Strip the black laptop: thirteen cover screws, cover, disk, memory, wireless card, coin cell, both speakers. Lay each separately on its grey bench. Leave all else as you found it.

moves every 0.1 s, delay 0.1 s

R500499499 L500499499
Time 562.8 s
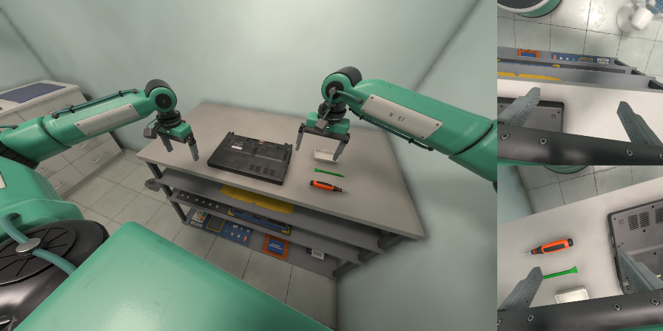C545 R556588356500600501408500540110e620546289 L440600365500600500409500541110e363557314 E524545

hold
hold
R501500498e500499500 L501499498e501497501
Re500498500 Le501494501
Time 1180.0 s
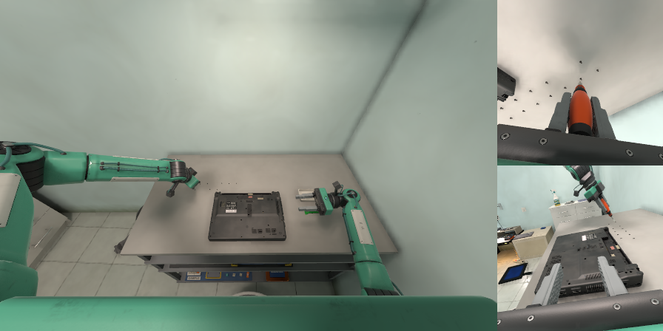C546 R555657349401512499499499600050e595647257 L431663382500588547424469557026e372560308 E500546

L501481498e498488499
L500488499
L500495499
hold
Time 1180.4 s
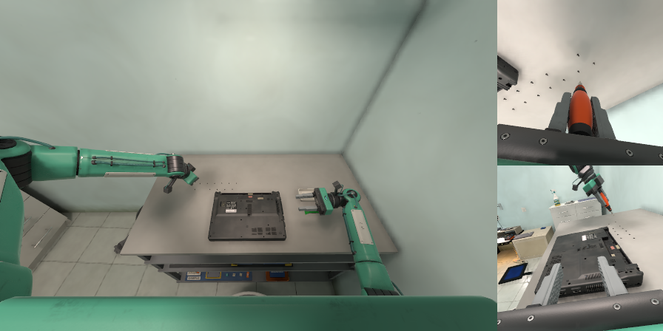C546 R555657349401512499499500600050e595647257 L431657382500588547424469557026e371556307 E500546

hold
L505498497499509504500e501504501
L512498494498520509500e506502505
L520497491496532515500e510497509
L528496490494542519500e517492515
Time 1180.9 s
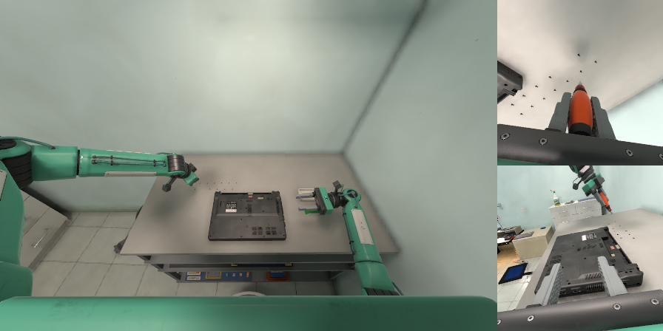C546 R555657349401512499499499600050e595647257 L435657381501589545440464572026e373556309 E500546

L531497489493546521500e521497517
Re500499503 L532495489493547521500e524493518
L531497488493548519500e524496517
L530497488494549517500e521497514
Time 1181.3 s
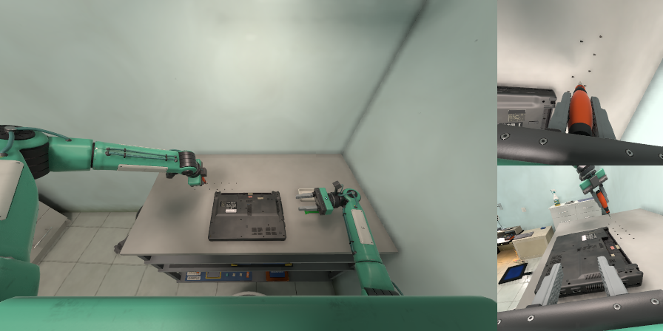C546 R555657349401512499499500600050e595647257 L448656376501594535510465593026e382553316 E500546

L529497489494550515500
L530496489493550514500
L531496489493550513500
L532498488494550512500e533491516
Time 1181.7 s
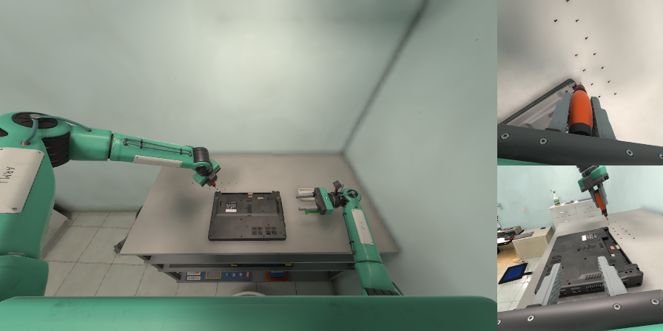C546 R555656349401512499499500600050e595647257 L460654372501597524577484562026e393549322 E500546

L531497489494551511500
L530497489494552509500
L530498488494552507500
L530499489494551505500e525503509
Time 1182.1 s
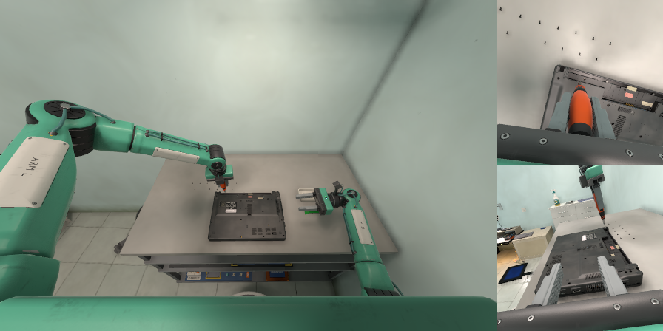C546 R555657349401512499499499600050e594647257 L474654368501599513600500491026e404548327 E500546

L532500489493549505500
L532501489493544504500
L526503490494531502500
L518503493496519501500
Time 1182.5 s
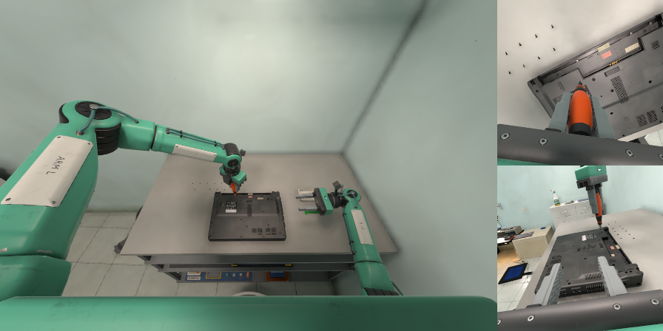C546 R555657349401512499499500600050e594647257 L487655363500600502572502431026e415551330 E500546

L508502496498509500500
hold
L499499498
hold
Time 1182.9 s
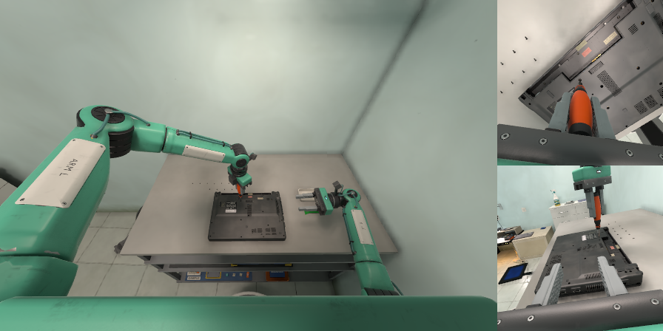C546 R555657349401512499499499600050e594647257 L491656362500600499563499423026e417553331 E500546

L500500499
L500503500e505501501
L499506499
L499504499
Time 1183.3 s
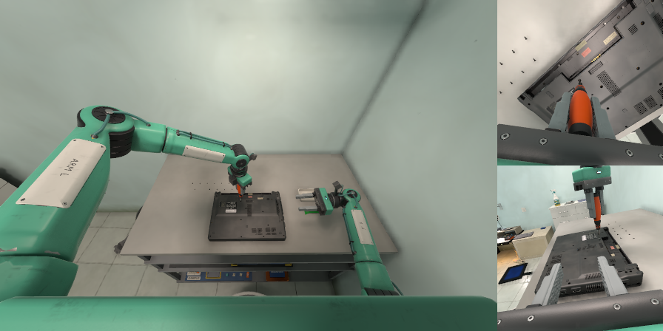C546 R555657349401512499499500600050e594647257 L491657362500600499563499423026e418553331 E500546

L499503499
L499503499
L499505499500496500500
L499504499500476500500
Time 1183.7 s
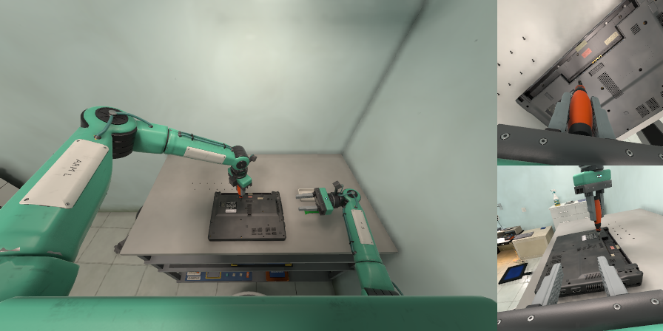C546 R555657349401512499499499600050e594647257 L491658363500600499564500423026e418554331 E500546

L499504499500453500500e503502501
L499504499500442500500e503501501
L499504499500439500500e505501501
L499504498500439500500e505500501
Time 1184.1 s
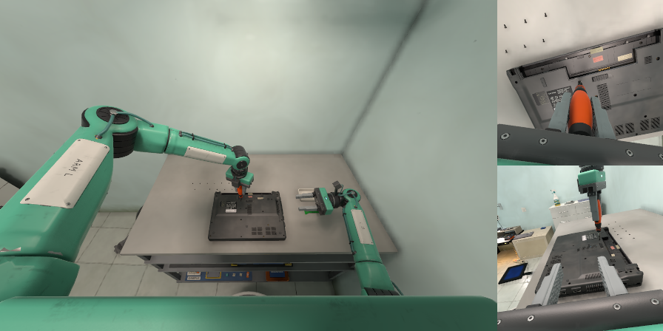C546 R555657349401512499499499600050e594647258 L491659363500600500598500479026e419553332 E500546

L499504498500438500500e505500501
L499504498500439500500e505500501
L499504498500439499500e504500501
L499504498500439499500e504501501
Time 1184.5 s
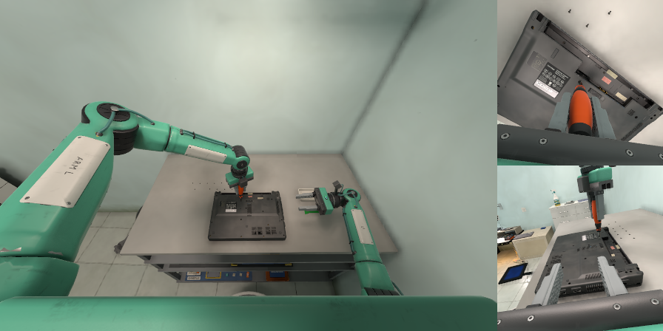C546 R555657349401512499499499600050e594647258 L491658363499600500577501564026e420550332 E500546

L500504498500439499500e498509500
L500504498500439499500e496514500
L500504498500438499500e498509500
L500504498500438499500e500504500
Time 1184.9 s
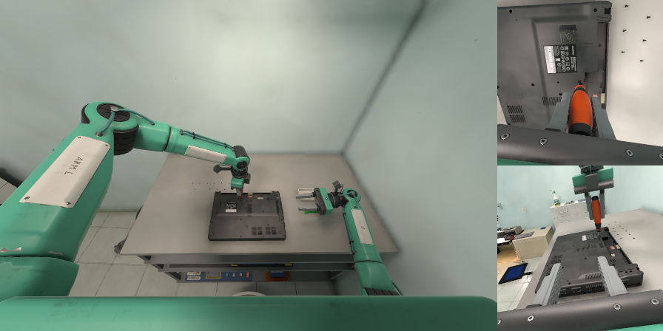C546 R555657349401512499499499600050e594647258 L491658363499600500499500600026e420552332 E500546

L500504499500439499500e501502500
L500504499500439499500e504502501
L500504499500439499500e504502501
L500504499501439499500e501501500
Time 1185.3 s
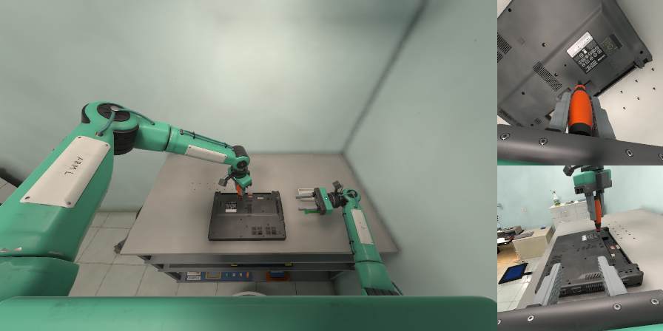C546 R555657349401512499499499600050e594647258 L491658363499600499421500561026e421551332 E500546

L500504499501439499500e496512500
L500504499501439499500e494511499
L500504499501439499500e499506500
L500504499501438499500e501501500
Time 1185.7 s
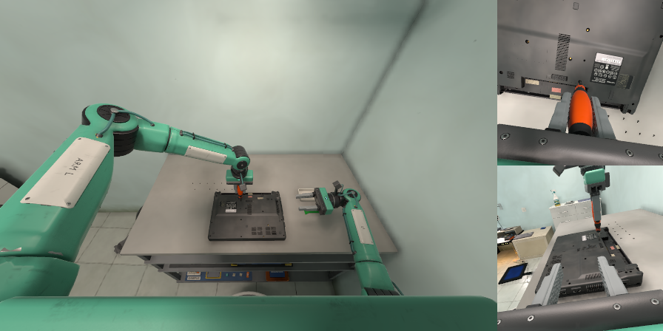C546 R555656349401512499499499600050e595647258 L491658363499600499403499477026e420552332 E500546

L500504500501439499500e504501501
L499504500501439499500e504500501
L499504500501439499500e504501501
L499504500501439500500e505501501
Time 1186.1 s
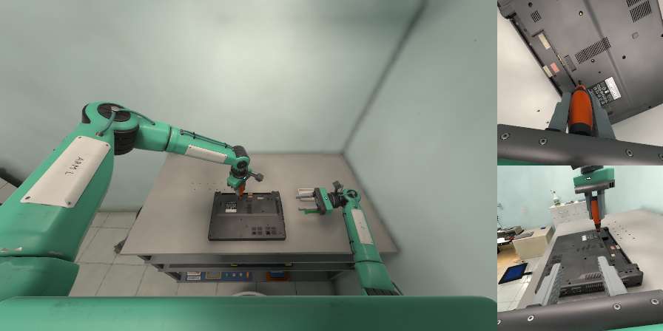C546 R555657349401512499499499600050e594647258 L491659363500600499458499409026e420551332 E500546

L499504500501444500500e508495501
L499504500501464500500e508494501
L499504499501485500500e506498501
Le504502501
